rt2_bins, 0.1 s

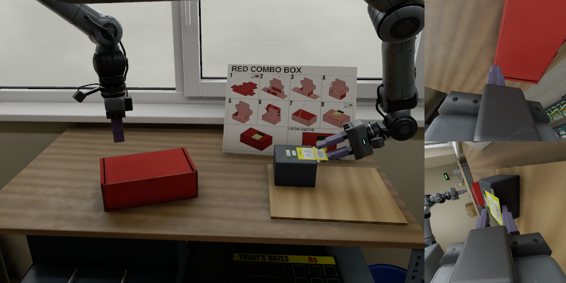R 289 -479 92, 31 86 -41, -14 -38 -91, 30. L 437 70 136, 0 -1 -100, -100 -2 0, 0. Base. Camera -593 51 561, 89 -21 -41, -24 -97 -1

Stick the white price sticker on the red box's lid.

0 128 128 128 128 128 128 254 128 128 128 128 128 128 255 128 128 128
